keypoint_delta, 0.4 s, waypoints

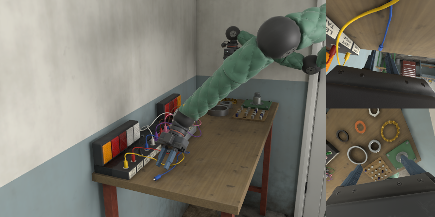R 419 349 1950, 0 100 0, 74 0 67, 110. L -18 557 1075, -43 71 -55, 78 0 -62, 28. Camera 604, -1 30 96, 100 3 0

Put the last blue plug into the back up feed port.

R499500500 L484531481498499498499499499
